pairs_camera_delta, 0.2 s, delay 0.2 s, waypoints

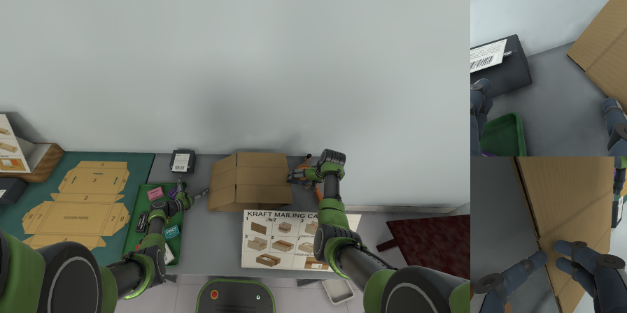R 268 114 970, -69 28 66, -69 -54 -49, 9, tips 0 -10 144, 12 15 147, -12 15 147. L -217 146 1061, 20 -55 81, 90 43 6, 126, tips 0 75 146, 12 -74 147, -12 -74 147. Base. Camera 977, 0 -59 -81

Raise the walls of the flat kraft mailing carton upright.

R: position x=-85 y=-34 z=-46 rotation rx=-0.1 ry=-5.0 rz=-2.6 grip=+4 thumb thumb_x=+0 thumb_y=-5 thumb_z=+2 index index_x=+0 index_y=+0 index_z=-1 middle middle_x=+0 middle_y=+0 middle_z=-1 | L: position x=+7 y=+6 z=+2 rotation rx=-0.4 ry=-0.2 rz=+0.5 thumb thumb_x=+0 thumb_y=+21 thumb_z=-12 | base forward=+0 left=+0 turn_left=+0.0
